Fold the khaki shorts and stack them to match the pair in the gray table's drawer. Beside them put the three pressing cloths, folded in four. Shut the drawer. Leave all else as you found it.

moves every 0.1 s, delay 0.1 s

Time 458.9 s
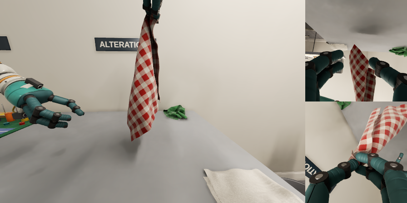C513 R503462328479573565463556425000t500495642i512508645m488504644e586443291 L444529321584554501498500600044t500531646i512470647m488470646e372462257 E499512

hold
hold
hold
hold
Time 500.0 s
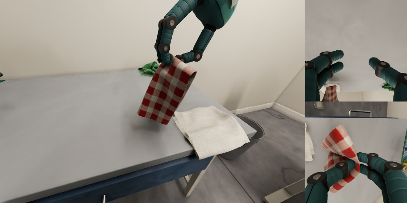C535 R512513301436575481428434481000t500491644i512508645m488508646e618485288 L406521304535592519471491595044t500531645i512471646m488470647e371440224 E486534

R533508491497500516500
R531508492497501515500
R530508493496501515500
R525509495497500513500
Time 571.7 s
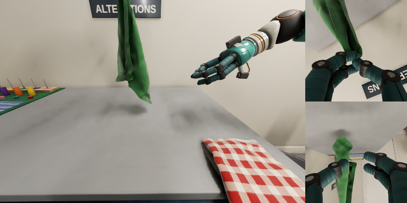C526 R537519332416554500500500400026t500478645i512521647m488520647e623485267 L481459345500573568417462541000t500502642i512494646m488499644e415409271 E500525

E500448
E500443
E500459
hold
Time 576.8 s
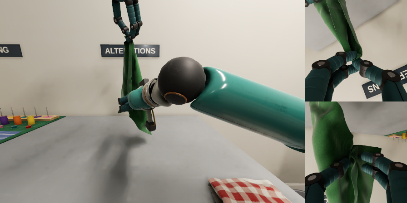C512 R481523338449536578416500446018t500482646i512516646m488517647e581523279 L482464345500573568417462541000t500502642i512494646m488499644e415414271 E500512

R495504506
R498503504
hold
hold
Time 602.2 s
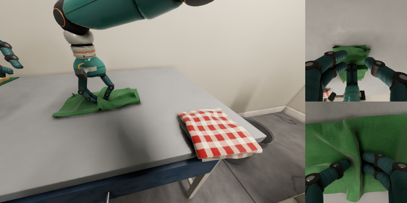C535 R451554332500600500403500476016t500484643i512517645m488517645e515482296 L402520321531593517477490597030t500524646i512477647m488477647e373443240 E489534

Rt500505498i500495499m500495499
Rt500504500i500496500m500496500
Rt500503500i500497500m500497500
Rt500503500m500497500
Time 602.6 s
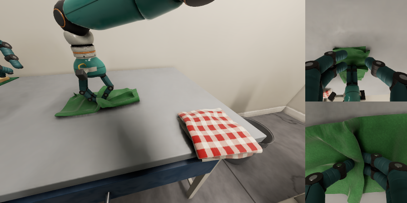C535 R451554332500600500403500476005t500490642i512511644m488512644e515482296 L402520321531593517477490597030t500524646i512477647m488477647e373443240 E489534

Rt500503500i500497500m500497500
Ri500497500m500497500
Rt500503499i500497500m500497500
Rt500504499i500497500m500496500
Ri500496499m500496499
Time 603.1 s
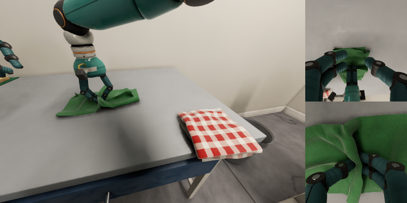C535 R451554332500600500403500476000t500491643i512508644m488509645e515482296 L402520321531593517477490597030t500524646i512477647m488477647e373443240 E489534

hold
Rt500505498i500496499m500496499
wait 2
Rm500496499
Ri500496499
hold
Rt500506498
hold
R500501500m500496499
R500498500
R500494500i500495499
R500491500m500495498
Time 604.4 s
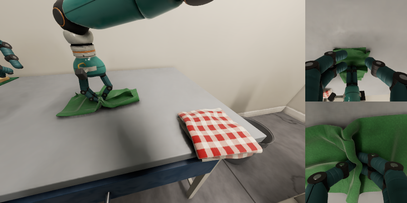C535 R451552332500600500403500476000t500492643i512508645m488508645e515482296 L402520321531593517477490597030t500524646i512477647m488477647e373443240 E489534

R500490500
R500488500t500507497i500495498
R500486500
R500486500e503489505
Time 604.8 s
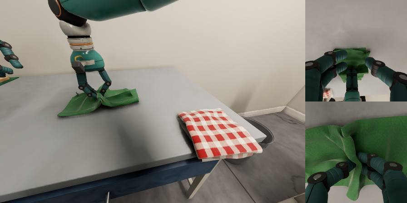C535 R451547332500600500403500476000t500492644i512508645m488508645e517479298 L402520321531593517477490597030t500524646i512477647m488477647e373443240 E489534

R500486500
R500485501
R500485500
R500491500
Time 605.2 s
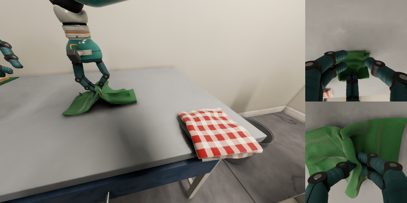C535 R451541332500600500403500476000t500493643i512507645m488507645e518475299 L402520321531593517477490597030t500524646i512477647m488477647e373443240 E489534

Rm500495499
hold
Ri500495498
Rm500495498
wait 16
R501488499
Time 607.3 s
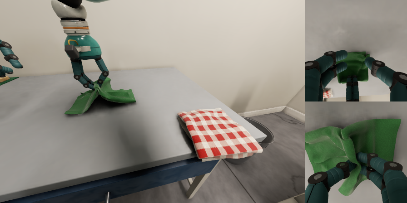C535 R451540332500600500403500476000t500493643i512507645m488506645e518474300 L402520321531593517477490597030t500524646i512477647m488477647e373443240 E489534

R501475499
R501470499
R501472499
R503473499
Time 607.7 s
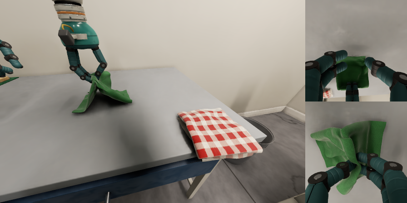C535 R451530331500600500403500476000t500493643i512507645m488506645e520469302 L402520321531593517477490597030t500524646i512477647m488477647e373443240 E489534

R504474498
R506476498
R508477497
R511480497
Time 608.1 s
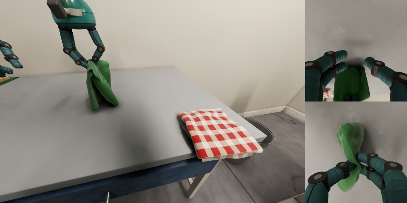C535 R453519331500600500403500476000t500493643i512507645m488506645e523464304 L402520321531593517477490597030t500524646i512477647m488477647e373443240 E489534

R513482496e516489508
R516483495
R519485495
R523489493499501501500
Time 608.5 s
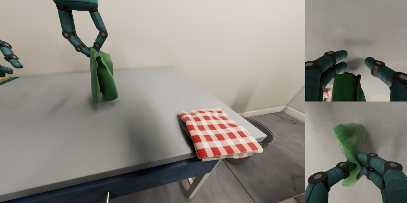C535 R460511329500600501403500476000t500493643i512507645m488506645e532460308 L402520321531593517477490597030t500524646i512477647m488477647e373443240 E489534

R528492492
R533494491499501501500
R536496489499501501500
R537497489499501501500
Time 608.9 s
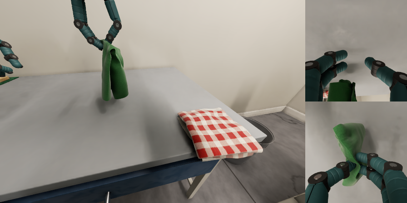C535 R473508325498600500403498477000t500493643i512507645m488506645e548461312 L402520321532593517477490597030t500524646i512477647m488477647e373443240 E489534

R537497489500501501500
R536498489499501501500e539499501
R536498489499501501500
R536498489499501501500
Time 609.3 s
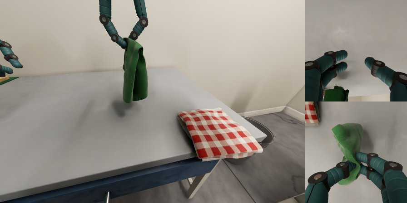C535 R489507320496600500402496479000t500493643i512507645m488506645e566461313 L402520321532593517477490597030t500524646i512477647m488477647e373443240 E489534

R536498489
R534498489499501501500
R532499488
R531500487
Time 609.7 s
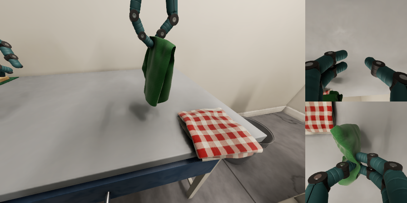C535 R506506315494600499402494480000t500493643i512507645m488506645e582462310 L402520321532593517477490597030t500524646i512477647m488477647e373443240 E489534

R531500488500500501500
R531500488
R531500487499500501500
R530500487
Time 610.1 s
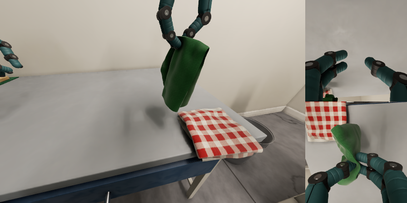C535 R518506310493600499402493480000t500493643i512507645m488506645e597461304 L402520321532593517477490597030t500524646i512477647m488477647e373443240 E489534

R530500487
R531500488500500501500e534491477
R531500488e535489474
R531500487499500501500
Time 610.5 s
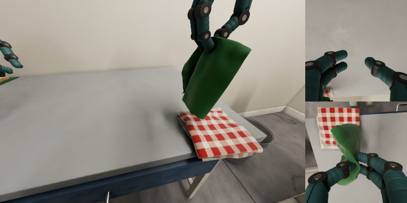C535 R531506304491600499402491480000t500493643i512507645m488506645e611458294 L402520321531593517477490597030t500524646i512477647m488477647e373443240 E489534

R528501488
R517500493
hold
L499500500
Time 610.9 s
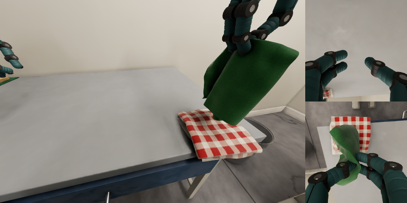C535 R541506300490600498402490480000t500493643i512507645m488506645e619456287 L402520321531593517477490597030t500524646i512477647m488477647e373443240 E489534

hold
hold
R501500500
hold
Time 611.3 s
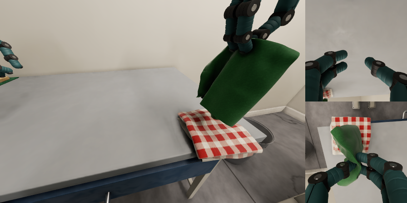C535 R541506300491600498402490480000t500493643i512507645m488506645e619456287 L402520321531593517477490597030t500524646i512477647m488477647e373443240 E489534

hold
hold
hold
hold
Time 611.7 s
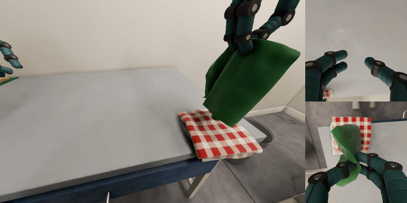C535 R541506300491600498402490480000t500493643i512507645m488506645e619456287 L402520321531593517477490597030t500524646i512477647m488477647e373443240 E489534

hold
hold
hold
hold
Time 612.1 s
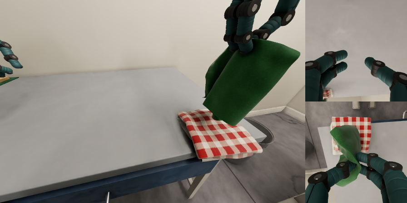C535 R541506300491600498402490480000t500493643i512507645m488506645e619456287 L402520321531593517477490597030t500524646i512477647m488477647e373443240 E489534

hold
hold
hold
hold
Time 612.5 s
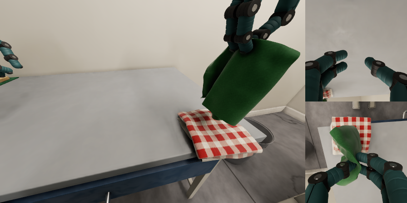C535 R541506300491600498402490480000t500493643i512507645m488506645e619456287 L402520321531593517477490597030t500524646i512477647m488477647e373443240 E489534

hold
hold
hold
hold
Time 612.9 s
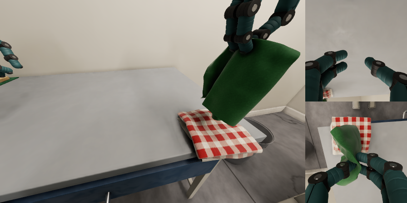C535 R541506300491600498402490480000t500493643i512507645m488506645e619456287 L402520321531593517477490597030t500524646i512477647m488477647e373443240 E489534

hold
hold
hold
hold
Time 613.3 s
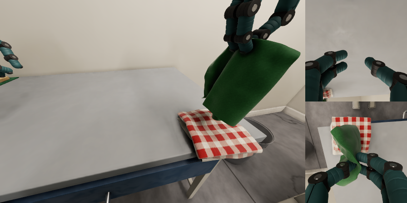C535 R541506300491600498402490480000t500493643i512507645m488506645e619456287 L402520321531593517477490597030t500524646i512477647m488477647e373443240 E489534

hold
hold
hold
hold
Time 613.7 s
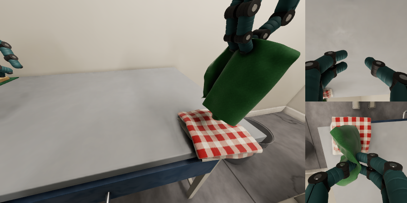C535 R541506300491600498402490480000t500493643i512507645m488506645e619456287 L402520321531593517477490597030t500524646i512477647m488477647e373443240 E489534

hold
R510501501
R520503503
R525504503
R525503503501500499500
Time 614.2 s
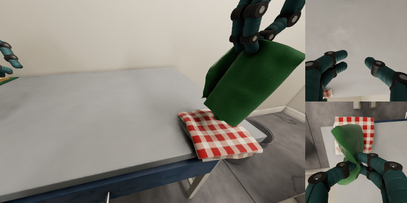C535 R546507301491600498402490480000t500493643i512507645m488506645e624453280 L402520321531593517477490597030t500524646i512477647m488477647e373443240 E489534

R524503503
R523504503
R521504503500500499500
R518505502500500498500
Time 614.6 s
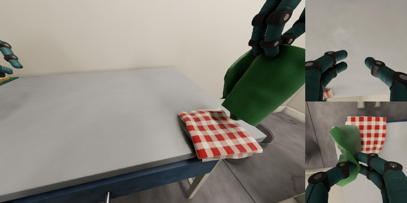C535 R557508302492600499402491480000t500493643i512507645m488506645e630448271 L402520321531593517477490597030t500524646i512477647m488477647e373443240 E489534

R511508500500500498500
R504509499501500497500
R499511498501500497500
R496512497501500497500
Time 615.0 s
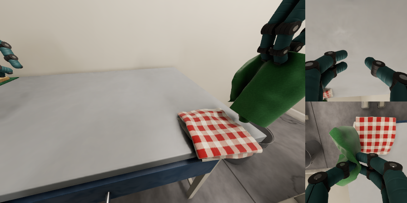C535 R561512302495600499402495480000t500493643i512507645m488506645e630449270 L402520321531593517477490597030t500524646i512477647m488477647e373443240 E489534

R495512496500500496500
R493511496500500495500
R490511497501500494500
R487511496502500493500
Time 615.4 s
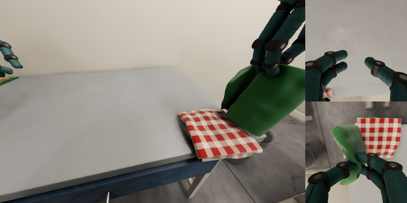C535 R558517301502600500402502480000t500493643i512507645m488506645e627455277 L402520321531593517477490597030t500524646i512477647m488477647e373443240 E489534

R485511496502500492500
R484510496502500492500
R483510495502500491500
R483511495502500491500
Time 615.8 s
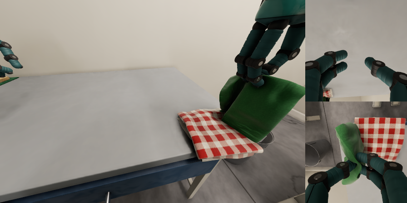C535 R552522299513599503403514480000t500493643i512507645m488506645e617464290 L402520321531593517477490597030t500524646i512477647m488477647e373443240 E489534

R483512496502500491500e468515527
R483512496501500491500e466509525
R482512496501500491500e464505524
R482513496502500491500e462503522
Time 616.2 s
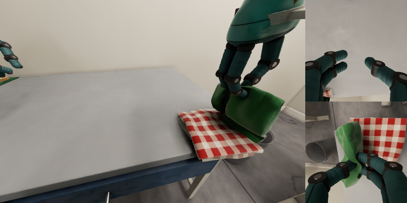C535 R545527297527596505406528480000t500493643i512507645m488506645e601469301 L402520321531593517477490597030t500524646i512477647m488477647e373443240 E489534

R483513496502500491500e461501520
R483513496502500491500e460500517
R483515496502500490500e457500515
R482516496502500490500e456500513
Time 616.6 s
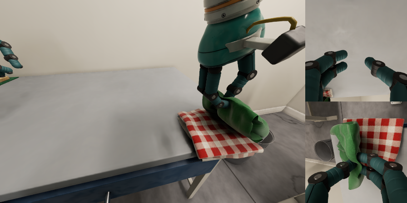C535 R538532296541591509411542482000t500493643i512507645m488506645e583469309 L402520321531593517477490597030t500524646i512477647m488477647e373443240 E489534

R483517496501500491500e457500510
R484516497502500492500e460499507
R486514497502500493500e464497504
R488513497501500494500e468496502
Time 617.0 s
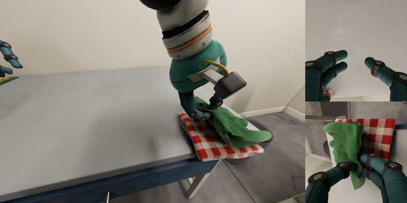C535 R531539294553584511418554483000t500493643i512507645m488506645e565469312 L402520321531593517477490597030t500524646i512477647m488477647e373443240 E489534

R490513498501500495500e472495501
R492512498501500496500e475495500
R495506499e485496500
hold
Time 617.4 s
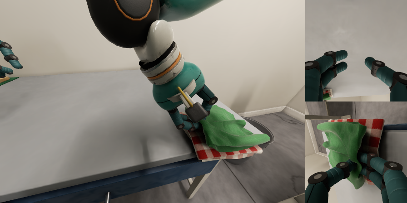C535 R527545293559579513422561484000t500493643i512507645m488506645e555467312 L402520321531593517477490597030t500524646i512477647m488477647e373443240 E489534

R500500500
hold
hold
hold
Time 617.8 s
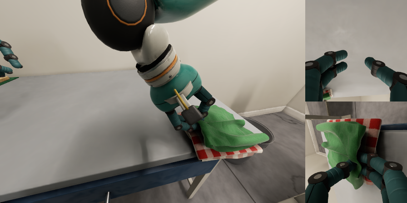C535 R527545293559580513422560484000t500493643i512507645m488506645e555467312 L402520321531593517477490597030t500524646i512477647m488477647e373443240 E489534

R497500497t500513494i500489496m500491496e493498499
R494500494t500517491i500486494m500488494e489495499
Rt500511494i500491496m500493496e491493499
R500499499t500500499i500500499m500501499
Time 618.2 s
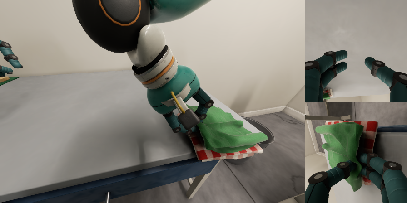C535 R525545292559580513422560484000t500493643i512507645m488506645e552466312 L402520321531593517477490597030t500524646i512477647m488477647e373443240 E489534

R503498500t500489502i500510501m500511502e500493501
R503497500t500487502i500512501m500513502e500493501
R496497499t500488502m500512502e492491499
R487498498t500495501i500505501m500505501e482489497
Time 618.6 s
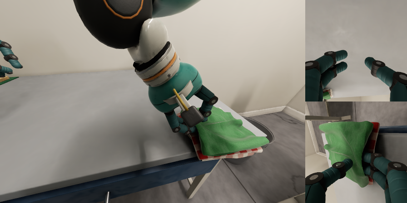C535 R525543292559580513422560484018t500482645i512517646m488517646e551462312 L402520321531593517477490597030t500524646i512477647m488477647e373443240 E489534

R481500497e478494497
R479500496t500498500i500502500m500502500e479500497
R479492495
R481484496t500496500i500504500m500504500
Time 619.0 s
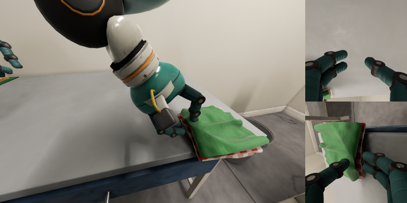C535 R517542290559580513422560484023t500479645i512519646m488520647e542460311 L402520321531593517477490597030t500524646i512477647m488477647e373443240 E489534

R488481496499500504500t500492500i500509500m500508500
R495480496498500509500i500508500
R499480496497500511500
R500480497497500511500m500503500
